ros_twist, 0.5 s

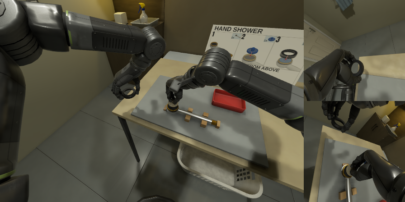R 521 28 81, 0 0 -100, 70 72 0, 4, tips 15 37 124, 21 57 126, 4 56 125, -12 50 122, -27 53 110. L 503 217 110, 0 0 -100, 32 -95 0, 52, tips 14 -13 124, 21 -81 125, 4 -80 126, -12 -73 122, -27 -75 109. Base. Camera 173 21 429, 67 19 -72, 23 -97 -4

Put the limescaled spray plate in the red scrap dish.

right_twist: {linear: {x: 0.082, y: -0.185, z: 0.013}, angular: {x: 0.00, y: 0.00, z: -0.35}}
right_gripper: {position: 0.000}
right_thumb: {thumb_x: 0.000, thumb_y: 0.003, thumb_z: -0.001}
right_index: {index_x: 0.000, index_y: -0.002, index_z: -0.002}
right_middle: {middle_x: -0.001, middle_y: -0.003, middle_z: -0.003}
right_ring: {ring_x: 0.000, ring_y: 0.000, ring_z: 0.000}
right_little: {little_x: 0.000, little_y: 0.000, little_z: 0.000}
left_twist: {linear: {x: 0.000, y: -0.001, z: 0.000}, angular: {x: 0.00, y: 0.00, z: 0.00}}
left_gripper: {position: 0.038}
left_thumb: {thumb_x: 0.003, thumb_y: 0.002, thumb_z: 0.000}
left_index: {index_x: 0.000, index_y: 0.000, index_z: 0.000}
left_middle: {middle_x: 0.000, middle_y: 0.000, middle_z: 0.000}
left_ring: {ring_x: 0.000, ring_y: 0.000, ring_z: 0.000}
left_little: {little_x: 0.000, little_y: 0.000, little_z: 0.000}
cmd_vel: {linear: {x: 0.000, y: 0.000}, angular: {z: 0.000}}
